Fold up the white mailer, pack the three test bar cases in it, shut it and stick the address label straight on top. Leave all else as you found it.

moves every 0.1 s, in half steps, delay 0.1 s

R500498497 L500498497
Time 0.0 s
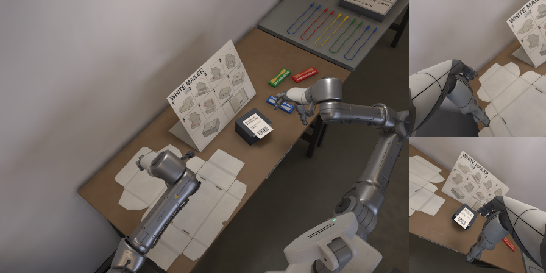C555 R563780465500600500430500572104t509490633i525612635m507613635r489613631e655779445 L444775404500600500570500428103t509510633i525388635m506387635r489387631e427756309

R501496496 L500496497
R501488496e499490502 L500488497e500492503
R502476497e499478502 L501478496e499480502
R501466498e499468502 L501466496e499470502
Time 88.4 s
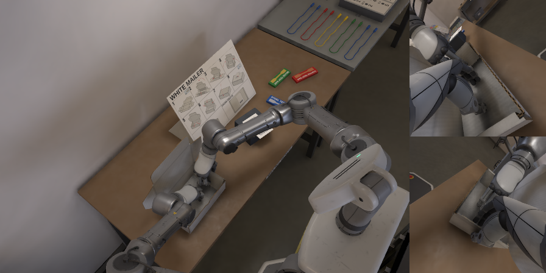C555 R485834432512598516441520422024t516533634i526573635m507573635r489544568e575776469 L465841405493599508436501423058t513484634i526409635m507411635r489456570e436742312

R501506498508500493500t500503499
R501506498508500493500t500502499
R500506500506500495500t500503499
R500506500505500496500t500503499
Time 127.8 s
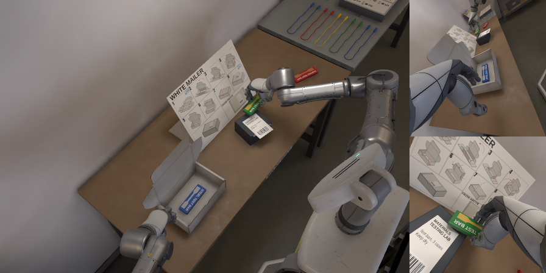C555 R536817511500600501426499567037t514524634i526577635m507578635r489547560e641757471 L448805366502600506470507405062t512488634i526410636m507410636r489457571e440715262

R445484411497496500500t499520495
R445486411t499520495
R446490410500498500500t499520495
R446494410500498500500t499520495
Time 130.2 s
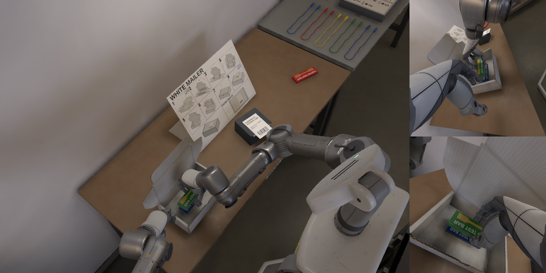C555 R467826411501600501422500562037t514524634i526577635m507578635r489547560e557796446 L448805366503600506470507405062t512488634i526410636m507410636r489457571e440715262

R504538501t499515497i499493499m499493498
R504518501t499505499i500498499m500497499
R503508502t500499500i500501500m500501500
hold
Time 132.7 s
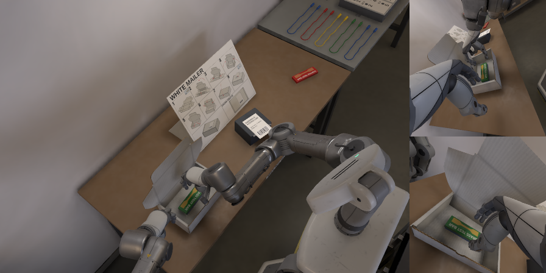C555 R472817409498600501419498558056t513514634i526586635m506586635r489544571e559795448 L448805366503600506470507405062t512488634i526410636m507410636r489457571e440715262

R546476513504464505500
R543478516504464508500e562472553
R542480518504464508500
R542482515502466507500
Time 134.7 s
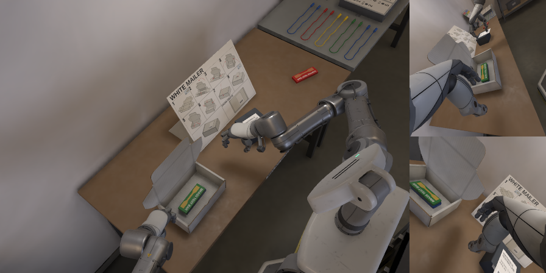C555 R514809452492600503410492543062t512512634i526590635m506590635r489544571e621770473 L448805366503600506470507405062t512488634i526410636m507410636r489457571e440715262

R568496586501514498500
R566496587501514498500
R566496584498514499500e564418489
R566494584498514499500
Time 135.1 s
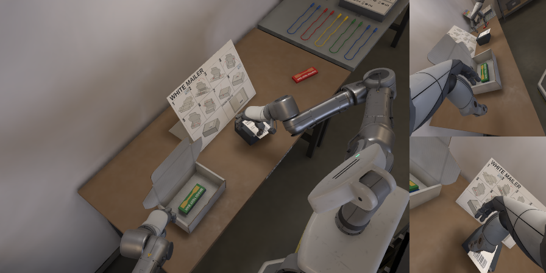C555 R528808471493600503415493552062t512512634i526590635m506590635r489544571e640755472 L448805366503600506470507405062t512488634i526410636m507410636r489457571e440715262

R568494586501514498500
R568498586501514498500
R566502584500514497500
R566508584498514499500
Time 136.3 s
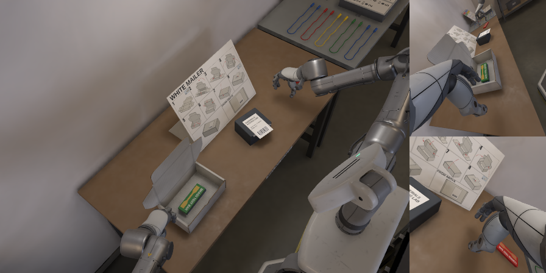C555 R571816527497600501434497575062t512512634i526590635m506590635r489544571e655725465 L448805366502600506470507405062t512488634i526410636m507410636r489457571e440715262

R566518582501514498500
R564518580500516497500
R563518582500514497500
R563520582501514498500
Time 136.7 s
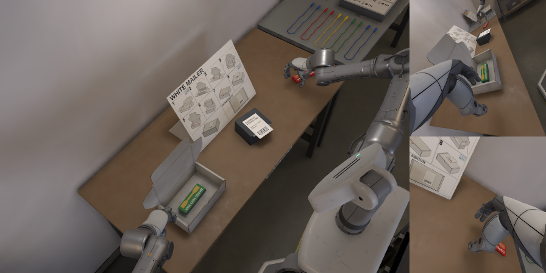C555 R585821546498600501442498582062t512512634i526590635m506590635r489544571e654728466 L448805366502600506470507405062t512488634i526410636m507410636r489457571e440715262

R565518583502514497500
R566518584501514496500
R563518585500514497500
R558518575500514497500
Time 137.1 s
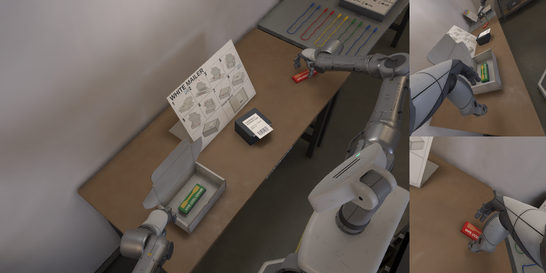C555 R599825565499600500451499587062t512512634i526590635m506590635r489544571e648737470 L448805366502600506470507405062t512488634i526410636m507410636r489457571e440715262

R536510545
R512502514
R501496498
hold
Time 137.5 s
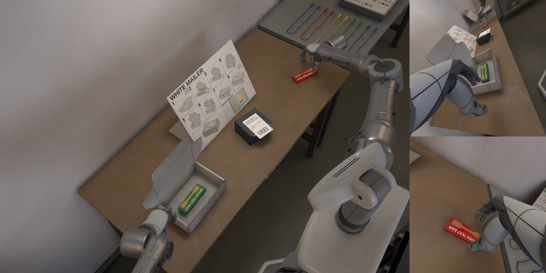C555 R605828573500600500455500589062t512512634i526590635m506590635r489544571e642745472 L448805367502600506470507405062t512488634i526410636m507410636r489457571e440715262

hold
hold
R498498496
hold
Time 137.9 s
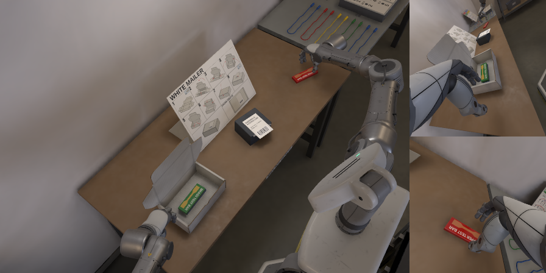C555 R605828573500600500455500589062t512512634i526590635m506590635r489544571e642745472 L448805366502600506470507405062t512488634i526410636m507410636r489457571e440715262

R499496494
hold
hold
hold
R497528500500498500500
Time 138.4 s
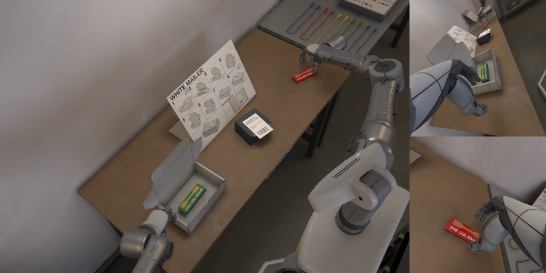C555 R605827573500600500455500589062t512512634i526590635m506590635r489544571e642745472 L448805366502600506470507405062t512488634i526410636m507410636r489457571e440715262

R494558501500496500500
R496562499
R498546499
R502528497e480522502
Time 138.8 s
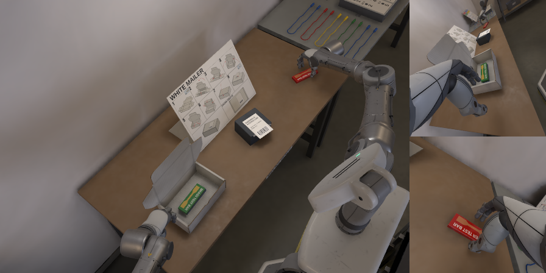C555 R604837573500600500453500588062t512512634i526590635m506590635r489544571e638753473 L448805366502600506470507405062t512488634i526410636m507410636r489457571e440715262

R501514496e485512503
R500504497
R500500497
hold
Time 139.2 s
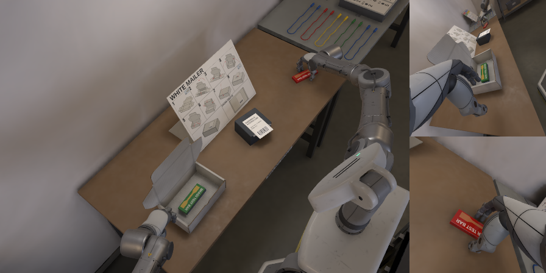C555 R604842573500600500453500589062t512512634i526590635m506590635r489544571e636756473 L448805366502600506470507405062t512488634i526410636m507410636r489457571e440715262

Rt500503500i500498500m500498500
Rt501506500i500494500m500495500
Rt501509500i500491500m500492500
Rt502510500i500490500m500490500
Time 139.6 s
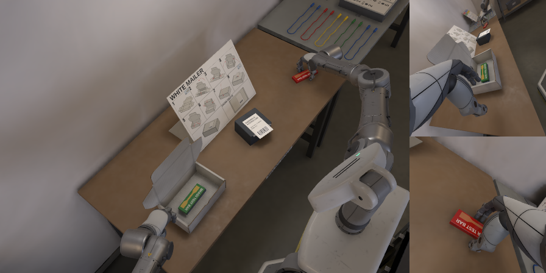C555 R604842573500600500453500589055t513516634i526586635m506587635r489544571e636756473 L448805366502600506470507405062t512488634i526410636m507410636r489457571e440715262

Rt502510500i500489500m500489500
Rt500502500i500497500m500496500
Rt500505499i499498499m500499499r500500499
Rt501513497i499495499m500496498r500500497
Rt502521495i499491498m500492497
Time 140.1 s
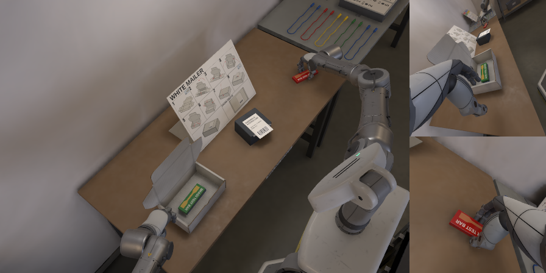C555 R604842573500600500454500589039t514523634i526578635m506579635r489544571e636756473 L448805366502600506470507405062t512488634i526410636m507410636r489457571e440715262

Rt501519495r500500497
R501494496t501519496i499488498m500489498r500500497
R501484496t501519496r500500497
R500468497t501519496m500489497r500500497
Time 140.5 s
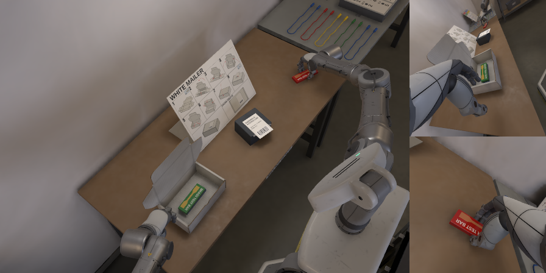C555 R604842573500600500453500589037t514525634i526577635m507578635r489544567e636756473 L448805366502600506470507405062t512488634i526410636m507410636r489457571e440715262

R500436497t501520495i498490498m499491497r500501497
R502414497t501521495r500501497
R501436496t501521495r500501497
R501474496t501521495i499490498m500491497
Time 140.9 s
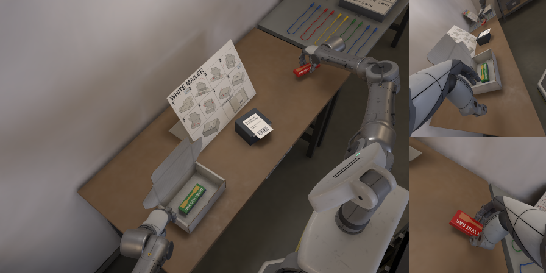C555 R604829573501600501454500589037t514524634i525577635m506577635r489545563e641748473 L448805366502600506470507405062t512488634i526410636m507410636r489457571e440715262

Rt501521495r500501498
Rt501521495
R495496491t501521495r500502499
R471488462502496501500t501520495
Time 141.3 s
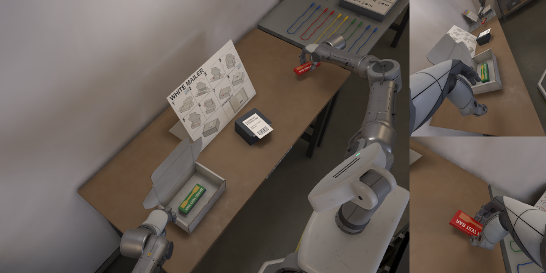C555 R604828573500600500454500589037t514524634i526577635m507577635r489546560e641746473 L448805367502600506470507405062t512488634i526410636m507410636r489457571e440715262

R447482431502494501500t501520495
R436482412500494500500t501520495
R432484409500494500500t501520495
R430484410499494502500t501520495
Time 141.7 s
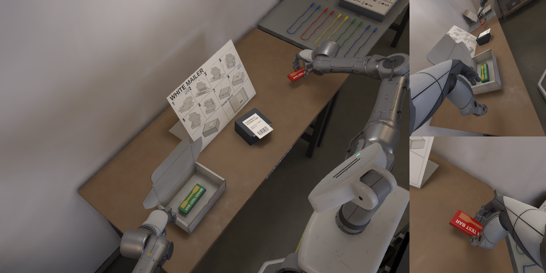C555 R593825559501600501450500587037t514524634i526577635m507577635r489547560e648737470 L448805366502600506470507405062t512488634i526410636m507410636r489457571e440715262

R430484410499492502500t501520495
R432484412499492502500t501520495
R432484412499494502500t501520495
R432482412499494502500t500520495e501494498
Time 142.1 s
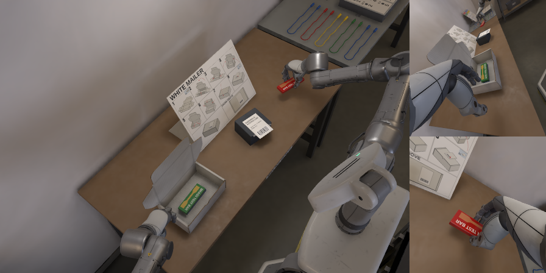C555 R578822541501600501446499584037t514524634i526577635m507577635r489547560e652733467 L448805366503600506470507405062t512488634i526410636m507410636r489457571e440715262

R432482412499494502500t500520495e496500502
R431482413499494502500t500520495e495510504
R431482413499492502500t500520495e492516507
R434484413497492500500t500520495e488524509
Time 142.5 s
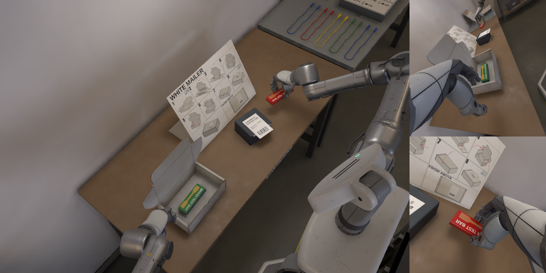C555 R563819522500600501443499582037t514524634i526577635m507577635r489547560e653732467 L448805366502600506470507405062t512488634i526410636m507410636r489457571e440715262

R432484414498494499500t500520495e483534509
R432484412500494500500t500520495e477538513
R432482414500492500500t500520495
R434486413497492500500t500520495
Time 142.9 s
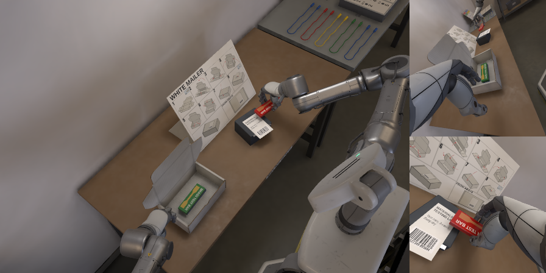C555 R548816504500600501439499579037t514524634i526577635m507577635r489547560e649738469 L448806366502600506470507405062t512488634i526410636m507410636r489457571e440715262

R432484414499494502500t500520495
R434492413500494500500t500520495
R432496414500494500500t500520495
R431498413498494499500t500520495
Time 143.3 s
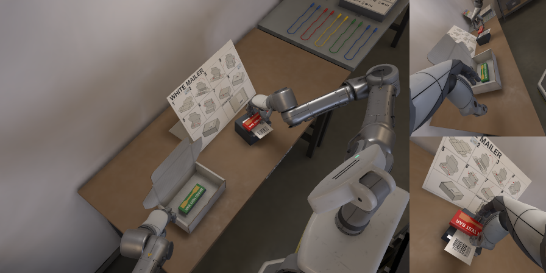C555 R534814486500600501435499576037t514524634i526577635m507577635r489547560e641751472 L448805366502600506470507405062t512488634i526410636m507410636r489457571e440715262

R431500413500492500500t500520495e421564510
R434500413500492500500t500520495
R434500413499494502500t500520495
R434502413497494500500t500520495
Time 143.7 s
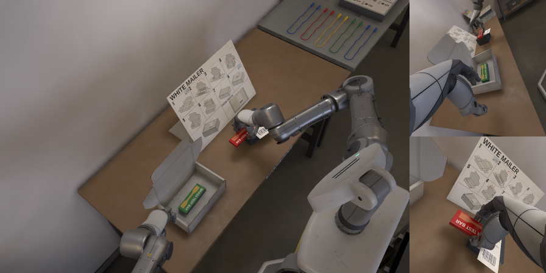C555 R519814467500600501432499573037t514524634i526577635m507577635r489547560e625765474 L448805366503600506470507405062t512488634i526410636m507410636r489457571e440715262

R432500414498492499500t500520495
R432500414500492500500t500520495e396546487
R434500413500494500500t499520495e394540483
R434500413500494500500t499520495e393538475
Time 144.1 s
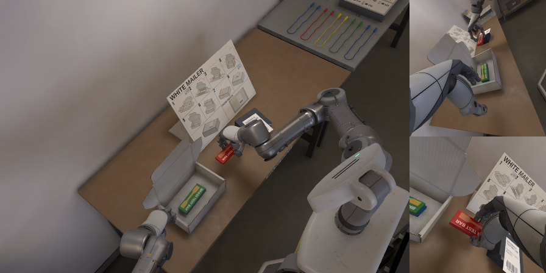C555 R504815449500600500428500569037t514524634i526577635m507577635r489547560e604778472 L448805366502600506470507405062t512488634i526410636m507410636r489457571e440715262

R432500414500494500500t499520495e395534469
R434500413499494502500t499520495e397528463
R435502414499494502500t499520495e399524460
R434502416500492500500t499520495e402518457
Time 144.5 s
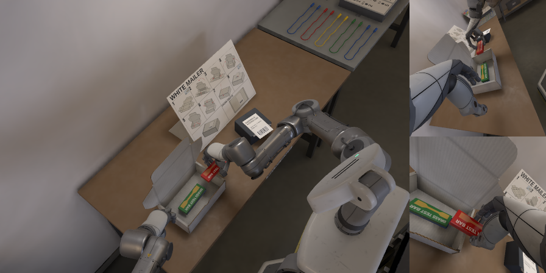C555 R489815430500600500425500566037t514524634i526577635m507577635r489547560e581785465 L448805366503600506470507405062t512488634i526410636m507410636r489457571e440715262

R434500416500492500500t499520495e404514451 L503498500
R434498416499494502500t499520495e409510447
R436504422499494502500t499520495i500490498e419506447
R448528462t499520495e456506466
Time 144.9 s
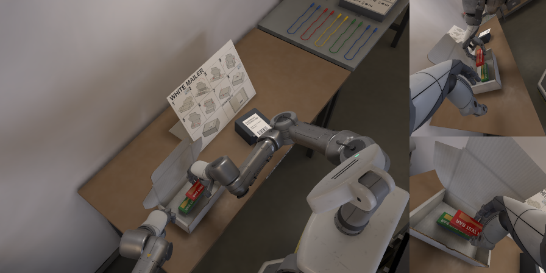C555 R474816412501600500422500563037t514524634i526577635m507577635r489547560e560788455 L448805366503600506470507405062t512488634i526410636m507410636r489457571e440715262

R462552506t499520495e493510487
R480562522t499520495e512514497
R492558517t499520495
R499544507t499520495
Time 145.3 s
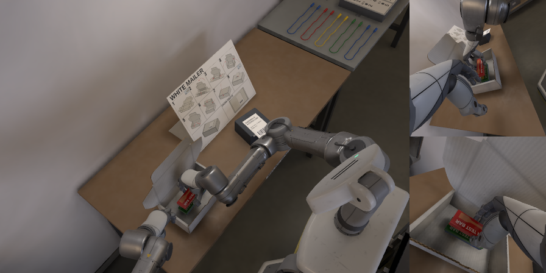C555 R466827411501600500421501562037t514524634i527577635m507577635r489547560e555790450 L448805366503600506470507405062t512488634i526410636m507410636r489457571e440715262

R503528502500500503500t499515497i499493499m500493498
R504516501t500505499i500498499m500498499
R504510501t500499500i500501500m500501500
hold
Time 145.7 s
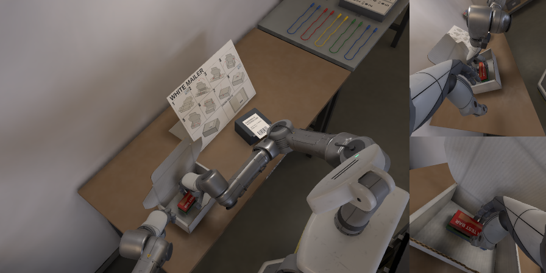C555 R466833412500600501421500562038t514523634i527577635m507578635r489547560e557793449 L448805366503600506470507405062t512488634i526410636m507410636r489457571e440715262

Rt500499500i500501500
Ri500501500m500501500
Rt500498500i500503500m500503500
Rt499494500i500507500m500507500r500498503
Rt499493500i499507500m500507500r500497507
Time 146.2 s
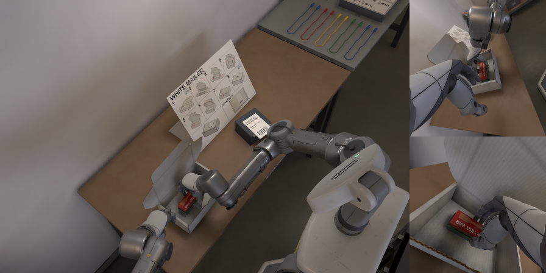C555 R466834412500600500421500562042t514521634i527579635m507580635r489547560e558793449 L448805366503600506470507405062t512488634i526410636m507410636r489457571e440715262

Rt499495500i499505500r500497507
Rr500499506
R503498502r500500505
R505498504r500500503
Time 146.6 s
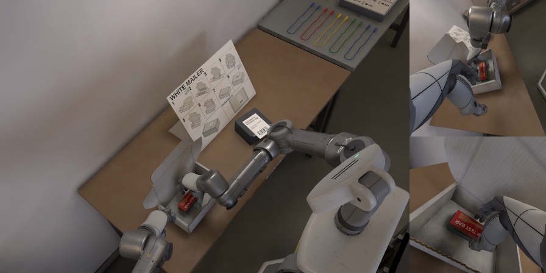C555 R466834412500600500421500562055t513515634i526586635m507587635r489544568e558793449 L448805366503600506470507405062t512488634i526410636m507410636r489457571e440715262

Rr500500502
hold
hold
R503492500
R504480501
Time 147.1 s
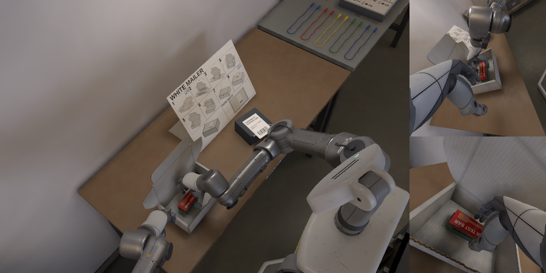C555 R466834412500600500421500562056t513515634i526586635m507587635r489544571e558793449 L448805366503600506470507405062t512488634i526410636m507410636r489457571e440715262

R512452494
R521426489e486474512
R531422486502494501500e492472519
R537436488502488501500e507478523
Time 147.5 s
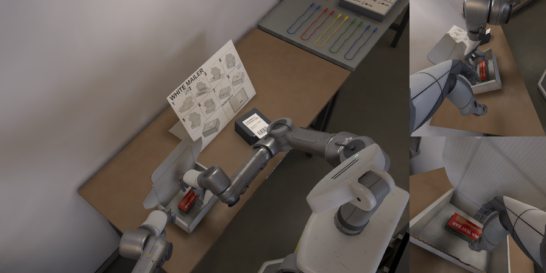C555 R468824411499600500421499562056t513515634i526586635m507587635r489544571e557791451 L448805366503600506470507405062t512488634i526410636m507410636r489457571e440715262

R540456498502478504500e527480534
R541470509504470505500
R542480515504466505500
R541482516502466507500
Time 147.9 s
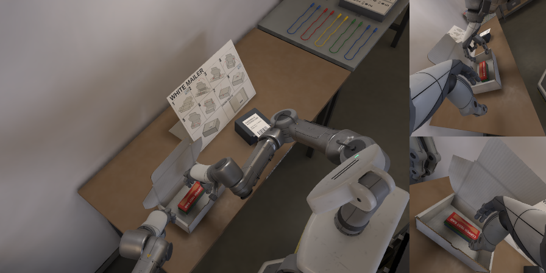C555 R476814410496600502413495549056t513515634i526586635m507587635r489544571e562786458 L448805366503600506470507405062t512488634i526410636m507410636r489457571e440715262

R539482515502466507500
R537482514502468507500
R525490507502480504500
R510496503
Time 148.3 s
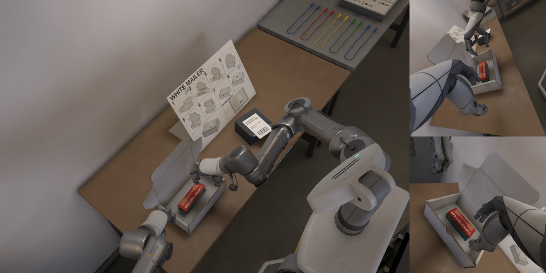C555 R484810414490599503404490526056t513515634i526586635m507587635r489544571e576781466 L448805366503600506470507405062t512488634i526410636m507410636r489457571e440715262

hold
hold
hold
hold
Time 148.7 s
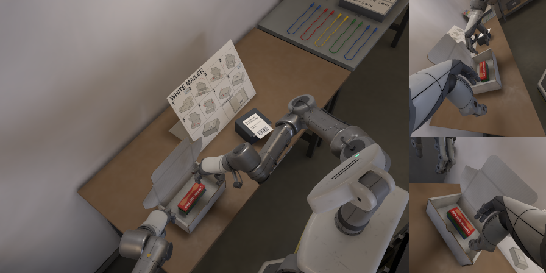C555 R484810414490599503403489523056t513515634i526586635m507587635r489544571e577781467 L448805366503600506470507405062t512488634i526410636m507410636r489457571e440715262

R527486536498506506500t500497500i500504500m500503500 L486486495506484499500t500501500i500499500m500499500
R551476575499514512500t499496500i500505500m500504500e592478531 L469476488511470499500
R562472589499518514500e612470532 L467472487514464498500
R562472589501518516500e614468523 L466476494514464498500
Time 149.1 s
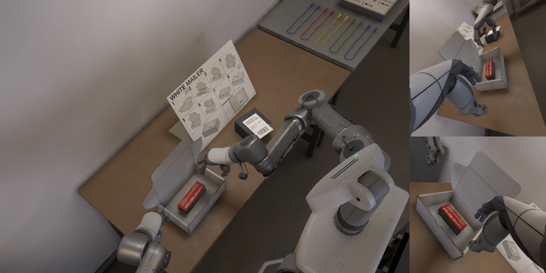C555 R491807424484599503406484529062t512512634i526590635m507590635r489544571e587778471 L443802365502599512484512402063t512489634i526409636m507409636r489457571e441716257

R560472589501518516500e615464516 L464486505513464500500
R554474590499518514500e609462509 L461494515513462500500
R538478585500518513500e583466504 L462500523514462498500
R516484581502518514500 L464502527516464499500
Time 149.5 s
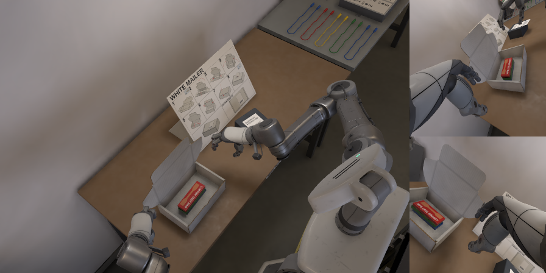C555 R502801444474596505413474541064t512511634i526591635m507591635r489544571e612771474 L435799367499598520511520403063t512489634i526409636m507409636r489457571e444726249

R478494577501518516500 L462504529516464499500
R448502571499518514500 L462504529514462498500
R427504565501518516500e449536494 L462504529514462498500
R420506564501518516500 L464504530514462501500
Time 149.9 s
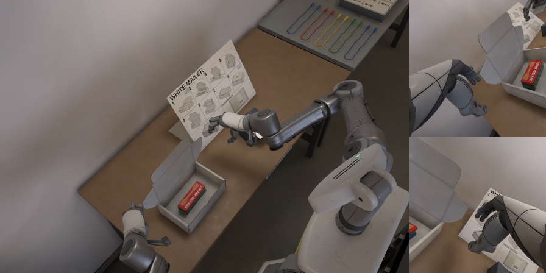C555 R495800460465593509422466553064t512511634i526591635m507591635r489544571e617770474 L426800373494596529537529412063t512489634i526409636m507409636r489457571e444742249

R418508563501518516500 L464504530514464501500
R422506558502516514500 L465504531513464500500
R453502534503512510500 L465504531513462500500
R484498511 L467504530513462500500
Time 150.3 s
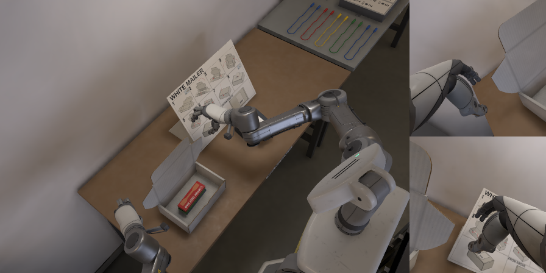C555 R478802473458590513432459561064t512511634i526591635m507591635r489544571e604778471 L417801380486593535559536428063t512489634i526409636m507409636r489457571e444757254

L467502530514464501500
L468500528513466500500
L481500518507478501500e501532538
Le499510517
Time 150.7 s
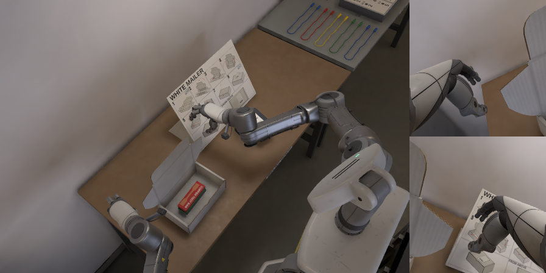C555 R478801474457589514434458562064t512511634i526591635m507591635r489544571e602780471 L410801386478590539575541448063t512489634i526409636m507409636r489457571e445770264

hold
hold
hold
hold
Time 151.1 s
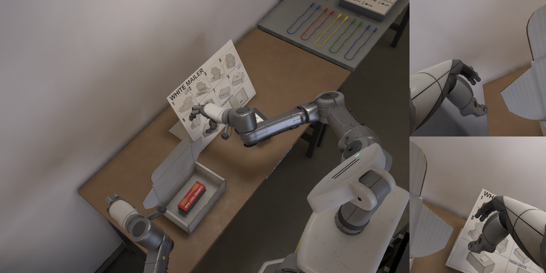C555 R477801474457589515434458562064t512511634i526591635m507591635r489544571e602780471 L409802386477589539576541450063t512489634i526409636m507409636r489457571e445771265

L500500503
R500498497 L500498503
hold
hold
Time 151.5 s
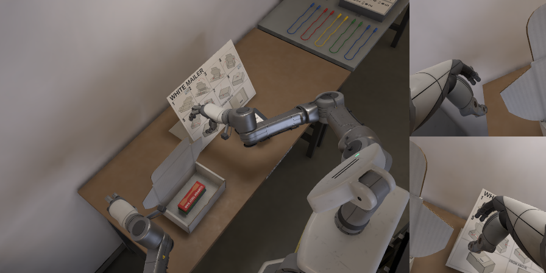C555 R477801474457589514434458562064t512511634i526591635m507591635r489544571e602780471 L409802387477589539576541449063t512489634i526409636m507409636r489457571e445772266

hold
R477498474e467506497 L519498528
R456498453e441514492 L536498551500498500500
R466500459 L532500543
R490498474 L522498517
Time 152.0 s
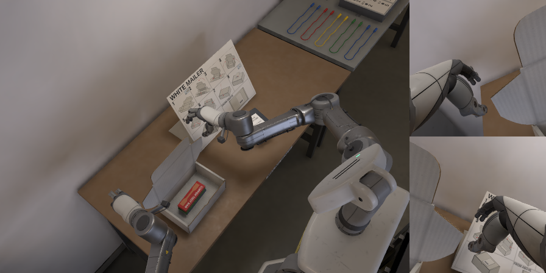C555 R472801469457589514434458562064t512511634i526591635m507591635r489544571e596782470 L413801392477589539576541450063t512489634i526409636m507409636r489457571e445774271

R510496477 L525496497
R518496476499498502500 L530496488502502501500
R518498476496494502500 L528498486504504498500
R517498478494492505500 L526498490506508495500
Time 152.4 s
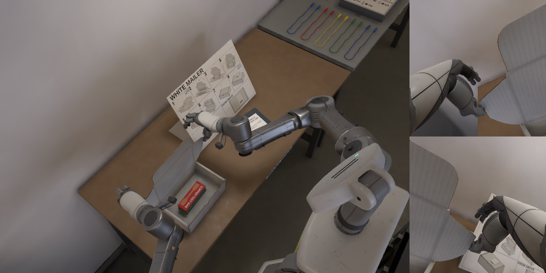C555 R472801464457589514434458562064t512511634i526591635m507591635r489544571e595784468 L418802394476589539576542450063t512489634i526409636m507409636r489457571e446776273

R512500474489490504500 L528500494507512491500e503494480
R511500470486486505500 L532500497508514486500
R508500461482484506500 L539500502509514485500
R504500455479486507500 L544500506511514483500
